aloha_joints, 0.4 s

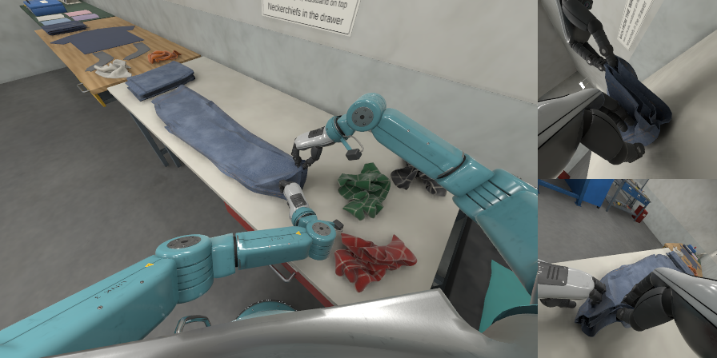R joints 55 45 -49 102 75 -69 -17, 498 -169 967, 0 0 -100, 50 87 0, 0, tips 17 45 122, 19 58 126, 4 53 123. L joints 46 -17 -93 66 -27 -96 100, 461 -119 858, 53 11 -84, -82 -17 -54, 32, tips 16 -22 124, 21 -69 125, 4 -69 125. Torso joints 340. Base. Head -8 52. Camera 132 -10 1388, 61 -9 -79, -14 -99 0
[0.805, -0.290, -1.628, 1.149, -0.474, -1.676, 1.753, 0.33, 0.016, -0.022, 0.124, 0.021, -0.069, 0.125, 0.004, -0.069, 0.125, 0.967, 0.779, -0.853, 1.779, 1.306, -1.203, -0.296, 0.00, 0.017, 0.045, 0.122, 0.019, 0.058, 0.126, 0.004, 0.053, 0.123, 0.340, 0.000, 0.000, 0.000, -0.139, 0.908]

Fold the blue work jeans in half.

[0.805, -0.290, -1.628, 1.149, -0.475, -1.677, 1.753, 0.20, 0.016, -0.029, 0.123, 0.021, -0.065, 0.124, 0.004, -0.066, 0.125, 0.968, 0.781, -0.853, 1.781, 1.307, -1.205, -0.294, 0.00, 0.019, 0.067, 0.111, 0.020, 0.036, 0.116, 0.005, 0.046, 0.120, 0.340, 0.000, 0.000, 0.000, -0.139, 0.907]
